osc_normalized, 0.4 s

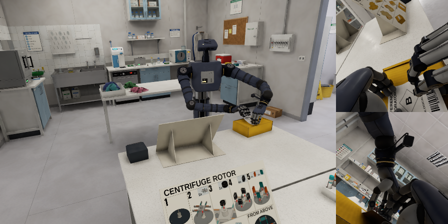R 547 203 118, 84 29 -46, 42 19 89, 26, tips 15 23 124, 21 64 125, 4 64 125, -13 61 121, -28 66 110. L 617 227 94, -5 -7 -100, -61 79 -2, 32, tips 16 -25 123, 21 -73 125, 4 -72 124, -13 -74 122, -27 -76 109. Base. Camera 2010 -553 726, -94 8 -34, 10 99 -5

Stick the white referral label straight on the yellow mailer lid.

[-0.002, -0.001, 0.002, 0.000, 0.000, 0.000, 0.43, 0.002, 0.009, 0.000, 0.000, 0.000, 0.000, 0.000, 0.000, 0.000, 0.000, 0.000, 0.000, 0.000, 0.000, 0.000, 0.000, 0.000, 0.000, 0.000, 0.000, 0.000, 0.22, -0.003, 0.007, 0.003, 0.000, 0.000, 0.000, 0.000, -0.006, 0.000, 0.000, 0.000, 0.000, 0.000, 0.000, 0.000, 0.000, 0.000, 0.000]
